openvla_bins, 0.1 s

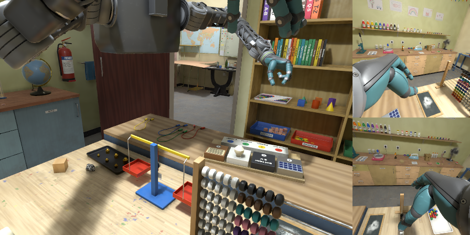R 129 -144 340, 37 78 51, 53 27 -81, 96, tips 15 -12 123, 21 106 124, 4 106 125, -13 107 122. L 389 -135 842, -28 89 -35, -77 0 64, 12, tips 15 -27 124, 15 -66 125, 6 -43 74, -10 -40 66. Base. Camera 539, 2 -94 -33

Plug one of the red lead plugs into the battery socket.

128 128 128 128 128 128 255 128 128 128 128 128 128 128 128 128 128 128 128 110 142 136 132 153 129 33 128 128 128 128 128 128 128 128 128 128 128 128 128 128 128
